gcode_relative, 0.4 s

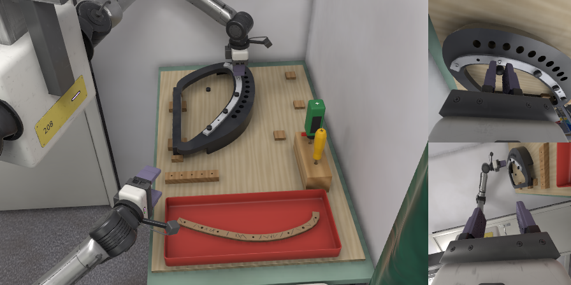R 344 -69 243, 5 99 -14, -1 -14 -99, 60. L 352 609 109, 0 0 -100, 38 -93 0, 16. Base. Camera 738 -718 1084, -25 68 -69, 95 33 -2

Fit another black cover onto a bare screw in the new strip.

T2 G91 G1 X0.3 Y0.3 Z-22.9 A0.0 B0.0 C0.0 S25.9
